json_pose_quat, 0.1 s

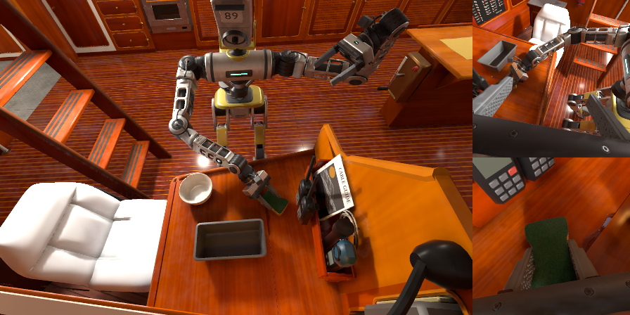R 602 109 820, 49 64 -59, 77 -64 -6, 48. L 339 277 1214, 18 -81 -56, -98 -17 -8, 110. Camera 961 -15 1617, -59 -2 -81, 3 100 -4
{"right": {"position": [0.602, 0.109, 0.820], "rotation": [0.215, -0.812, -0.366, -0.399], "gripper": 0.048}, "left": {"position": [0.339, 0.277, 1.214], "rotation": [0.275, 0.664, -0.582, 0.379], "gripper": 0.110}}

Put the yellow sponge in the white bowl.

{"right": {"position": [0.618, 0.102, 0.817], "rotation": [0.179, -0.847, -0.289, -0.409], "gripper": 0.046}, "left": {"position": [0.340, 0.277, 1.214]}}
